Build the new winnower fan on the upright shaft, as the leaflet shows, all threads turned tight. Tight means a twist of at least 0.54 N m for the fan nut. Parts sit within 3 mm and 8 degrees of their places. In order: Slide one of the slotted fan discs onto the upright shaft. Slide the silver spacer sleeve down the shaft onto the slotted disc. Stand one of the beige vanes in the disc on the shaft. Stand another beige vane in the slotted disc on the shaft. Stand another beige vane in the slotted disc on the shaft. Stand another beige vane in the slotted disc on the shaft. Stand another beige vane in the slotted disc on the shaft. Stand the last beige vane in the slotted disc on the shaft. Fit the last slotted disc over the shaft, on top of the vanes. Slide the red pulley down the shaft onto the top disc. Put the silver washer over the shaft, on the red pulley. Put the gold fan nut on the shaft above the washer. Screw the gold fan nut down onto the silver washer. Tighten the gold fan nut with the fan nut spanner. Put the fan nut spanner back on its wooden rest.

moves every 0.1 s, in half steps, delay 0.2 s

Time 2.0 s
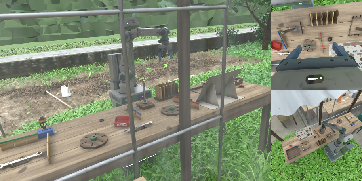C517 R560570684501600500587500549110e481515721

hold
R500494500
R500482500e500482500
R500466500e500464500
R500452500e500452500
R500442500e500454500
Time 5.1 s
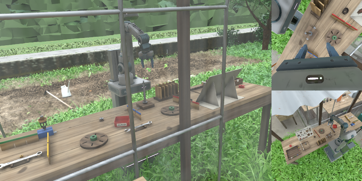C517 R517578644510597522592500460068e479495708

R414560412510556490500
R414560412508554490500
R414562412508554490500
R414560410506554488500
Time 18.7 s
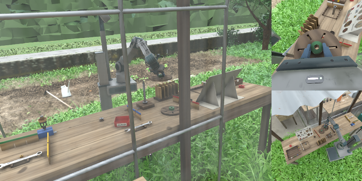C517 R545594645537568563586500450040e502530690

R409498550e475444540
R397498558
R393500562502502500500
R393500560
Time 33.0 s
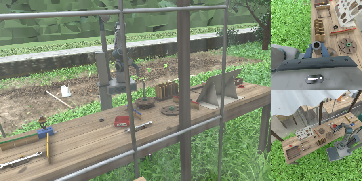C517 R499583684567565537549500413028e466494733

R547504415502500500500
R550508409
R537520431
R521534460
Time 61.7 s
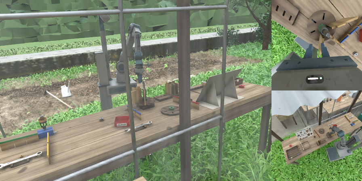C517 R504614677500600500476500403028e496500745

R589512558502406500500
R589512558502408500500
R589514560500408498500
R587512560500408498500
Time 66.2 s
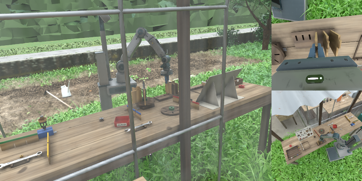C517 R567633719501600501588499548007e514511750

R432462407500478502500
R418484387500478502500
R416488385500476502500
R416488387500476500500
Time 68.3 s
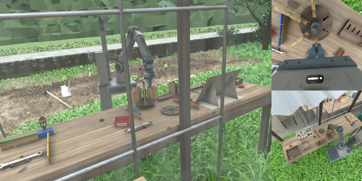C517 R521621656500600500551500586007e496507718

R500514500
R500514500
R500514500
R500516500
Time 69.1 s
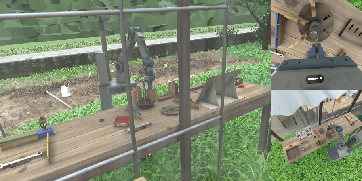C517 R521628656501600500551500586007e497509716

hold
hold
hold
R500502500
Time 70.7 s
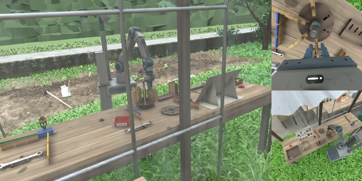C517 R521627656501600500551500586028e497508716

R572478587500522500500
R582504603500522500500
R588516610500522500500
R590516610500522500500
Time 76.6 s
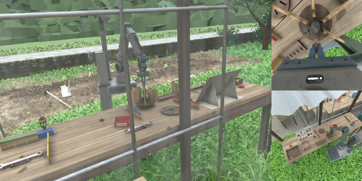C517 R509621679499600500400499501007e478497728

R500514500
R500518500500502498500
R500514500
R500514500
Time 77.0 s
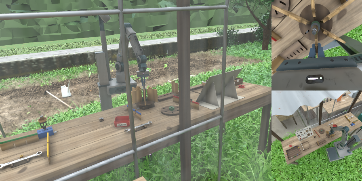C517 R508622679500600500400500501007e478498727

R500514500
R500516500
R500516500
R500510500
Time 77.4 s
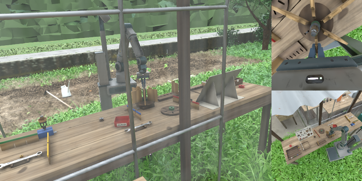C517 R509626679500600500400500502007e480498725

R500504500
hold
hold
R500500500500500500521
hold
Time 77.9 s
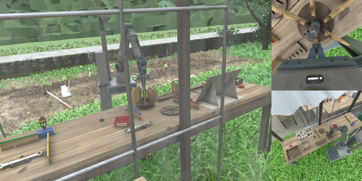C517 R509628679500600500400500502007e481499723

hold
hold
R500484500
R500454500500504500500
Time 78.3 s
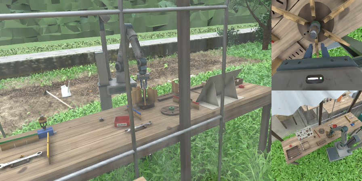C517 R509628679500600500400500502028e481499723

R510430506500526500500
R530428521500560500500
R557452537500586500500
R585484553500596500500
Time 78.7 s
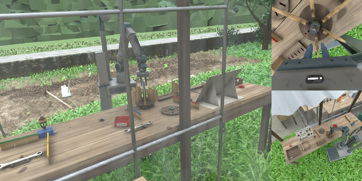C517 R509620679501600500400501508028e477497729

R601506566500598502500
R609514572500600502500
R609514570500600500500
R607516570500600498500
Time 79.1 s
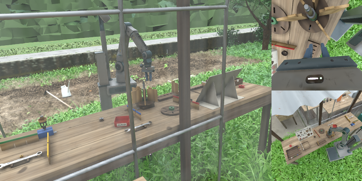C517 R521615687501600500418501558028e480496735

R607516570500602498500
R609514570500602498500
R609514570500600500500
R609514570500600500500
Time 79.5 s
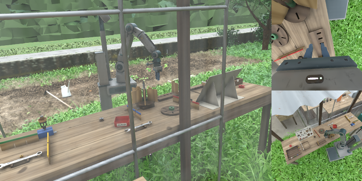C517 R545618703500600500481500598028e492499738

R609514570500600500500
R607514570498600498500e573542561
R597512564498592498500
R581510553498576498500
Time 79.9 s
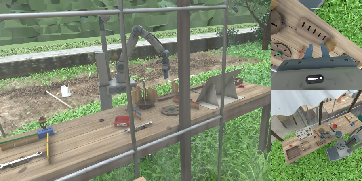C517 R567621717499600500548500588028e507506746

R553506535500552498500
R526504514500526498500
hold
hold
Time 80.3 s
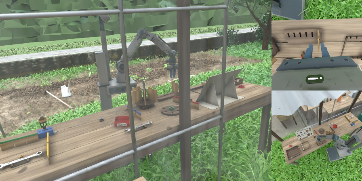C517 R583623729500600500586501551028e518513757

hold
hold
hold
R500522500
R498544500502500500500
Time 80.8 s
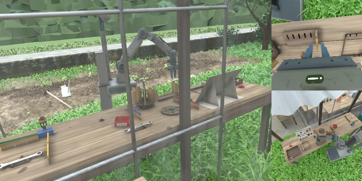C517 R584623729500600500588500548028e518514757

R498560502
R500558500
R500546502
R500532500
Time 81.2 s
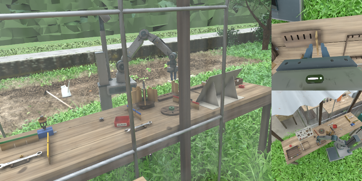C517 R584630729500600500588500548028e521516756

R498516500
hold
R500500500
hold
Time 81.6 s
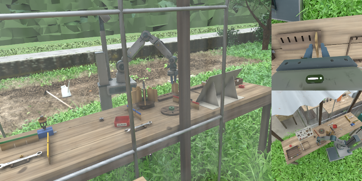C517 R584637729500600500588500548028e525520756

hold
R500500500500500500472
hold
hold
hold
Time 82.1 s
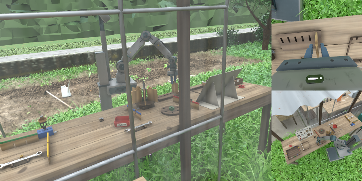C517 R584637729500600501588500548011e525520756

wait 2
R500478500
R500452500500498500500
R502418500500486498500
R496402496500470500500
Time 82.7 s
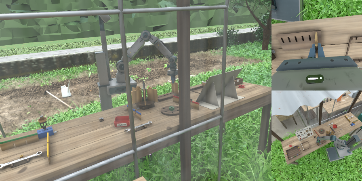C517 R584635729500600501587499548007e524519756

R470408473500448500500
R443432447500434502500
R417468423500432500500
R405494414500436502500
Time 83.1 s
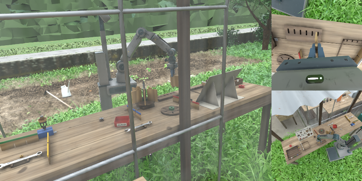C517 R580618726501600500572499569007e515511754

R400510410500438502500
R400512410500438502500
R400512408500438500500
R400512408500438500500
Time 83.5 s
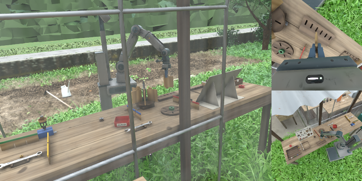C517 R562616709500600500536500593007e503504744

R398512408500438500500
R398512410500438502500
R400510410500438502500
R404510412500440502500
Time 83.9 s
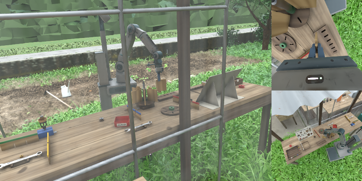C517 R542619690500600500494500600007e495501735

R417510425500448500500
R437508443500460500500
R465504467498476500500
hold
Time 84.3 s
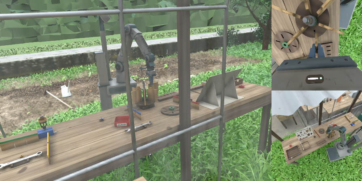C517 R524621674500600500457500590007e489501726

hold
hold
hold
R500508500
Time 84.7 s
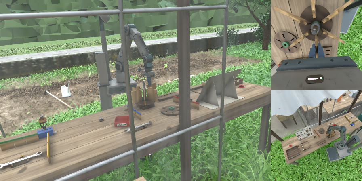C517 R521621671500600499451500587007e487501724

R502514500
R502518502
R502516500
R500514502
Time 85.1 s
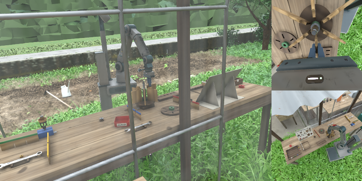C517 R521623671500600499451500587007e488502723

R500514500
R500516500
R500518500
hold
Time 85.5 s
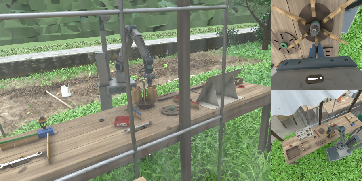C517 R521626671500600499451500587007e489503721

hold
R500500500
hold
hold
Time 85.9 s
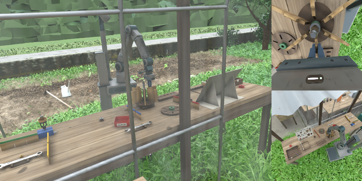C517 R521628671500600500451500587007e490503720

hold
R500500500500502500540
R500502500500502500540
R500500500500500500540
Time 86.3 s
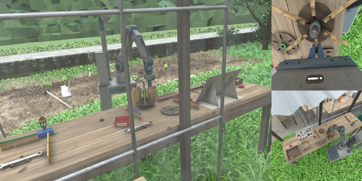C517 R521628671500600500451500587007e490504720

R500500500500500500521
hold
R498500500500500500500
hold
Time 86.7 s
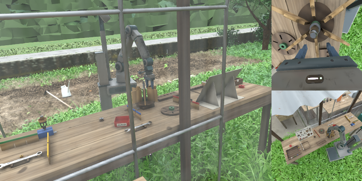C517 R521628671500600500452500588068e491504720

R500480500
R502448500500498502500
R516430484496492506500
R539434461492484514500
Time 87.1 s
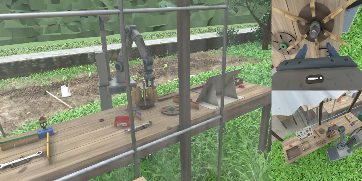C517 R521627671500600500451500587068e490503721

R567462431488478520500
R590492410486476522500
R602514400486476520500
R604520398486476520500
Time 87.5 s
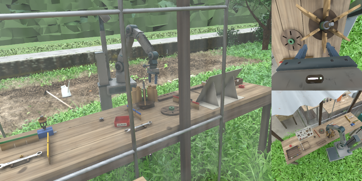C517 R530615662490599493442500581068e492503723

R602530400482474520500
R598546402480472518500
R585574415478470518500e593608472
R565602431476470518500
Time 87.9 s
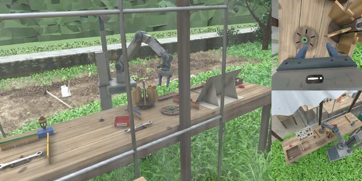C517 R551619642479596480429499570068e511518713

R541612455478474516500
R520600474482478512500
R504568488488486506500
R500534498
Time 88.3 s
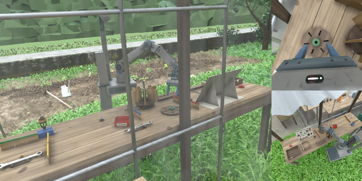C517 R563638630474589462417499556068e528539709

R500508500498498500500
hold
hold
R494526494
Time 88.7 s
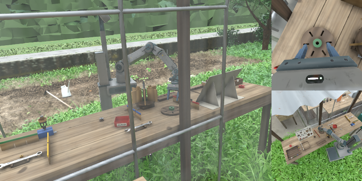C517 R563645629474587458415500552068e532545709

R488550488
R484572482
R486568480498500498500
R488556484
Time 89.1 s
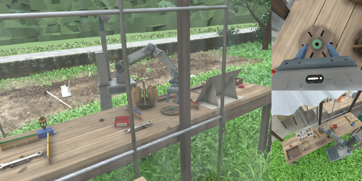C517 R562651628474587458415499552068e532548708

R492538490
R496520494
hold
R500500500
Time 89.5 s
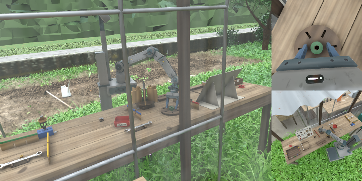C517 R560661625474587457415501552068e534555705

hold
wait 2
R500500500500500500460
R500500500500500500460
R500500500500500500460
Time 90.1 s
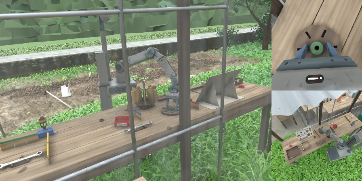C517 R560662625474587457415501552063e534556704

R500500500500500500490
R500500500500500500490
R500500500500500500490
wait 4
R500472500
R500440500
R502400500500500500500
R500378502
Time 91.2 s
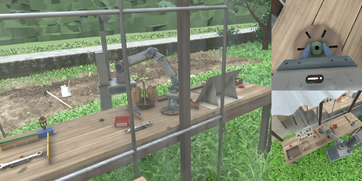C517 R560661625474587457415501552040e534555704

R500366500
R498366502
R490370510
R480372520
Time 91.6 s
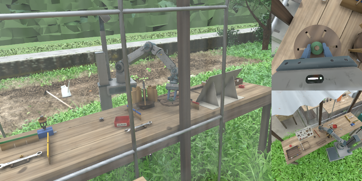C517 R560639625474587457415501552040e528541707

R463380533500500502500
R447390547
R433410561
R425424569
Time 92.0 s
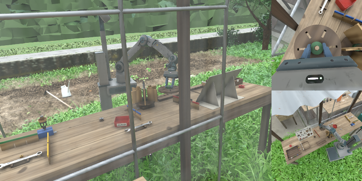C517 R556614628474587457415500552040e519526714

R431446563500500500500
R445462549
R470482527
R488492512
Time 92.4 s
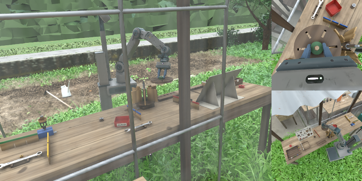C517 R542598640474587457414500552040e506510725

hold
hold
hold
R476498516
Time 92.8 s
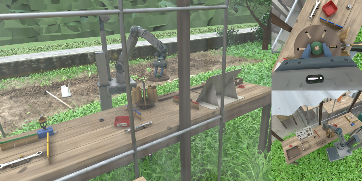C517 R538596644474587457414500552040e502506728

R449500531500498500500
R419498549
R407498558
R401498562
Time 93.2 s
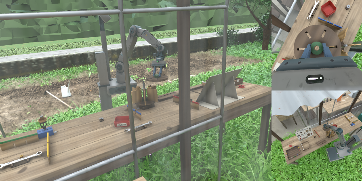C517 R534596646474586457414500551040e498504730

R403502560500500500500
R421514549
R443524535
R474520518
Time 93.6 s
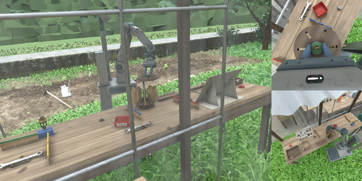C517 R515597658475586456414501551040e482496738

R492508506
hold
hold
hold
